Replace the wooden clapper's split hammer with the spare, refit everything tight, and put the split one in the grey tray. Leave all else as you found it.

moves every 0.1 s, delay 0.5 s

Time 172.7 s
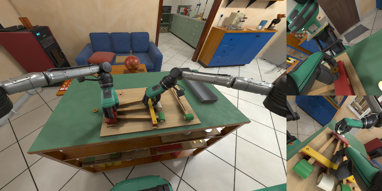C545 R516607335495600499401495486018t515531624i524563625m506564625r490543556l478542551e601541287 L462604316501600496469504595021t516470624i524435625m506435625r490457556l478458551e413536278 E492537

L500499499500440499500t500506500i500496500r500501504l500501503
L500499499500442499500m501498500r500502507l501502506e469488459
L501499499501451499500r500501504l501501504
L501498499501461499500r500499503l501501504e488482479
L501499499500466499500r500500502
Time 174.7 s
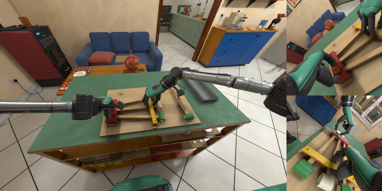C546 R516607335495600499401495486018t515530624i524563625m506563625r490543556l478542551e602540287 L463603316500600503527503404036t515478624i524428625m507428625r490460566l478461560e394525262 E492537

L501502500499445501500e543478518
L500502501499457501500e531485511
L500502501499472500500e519492506
L500501500499486500500
hold
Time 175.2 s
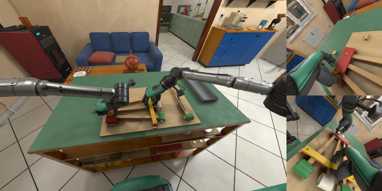C546 R516607335495600499401495486018t515530624i524563625m506563625r490543556l478542551e602541287 L463604316497600501597503477036t515478624i524428625m507428625r490460566l478461560e416527279 E492537

hold
hold
Lt500497500i500505500m500505500
Lt500491500i500510500m500510500
Lt500498500i500501500m500501500
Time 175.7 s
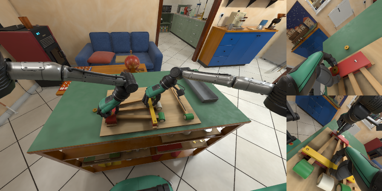C546 R516607335495600499401495486018t515530624i524563625m506564625r490543556l478542551e601540287 L463604316496600499597505523036t515478624i524428625m507428625r490460566l478461560e425523282 E492537

L500500500500501500500t500492499i499503499m500503499r500500499l501500498
L500500500500504500500t500498501i500504500m500501500r500500501l501500500
L500500500500508500500i500505500m499500500r500500501
L500500500500517500500t500501500i500501500m499500500l500500501
L500500499500529500500t500494498i499501499m500503499r500500499l500500499e492489495
L501500499500542500500t500487496i499504498m500506498r500500497l500500497
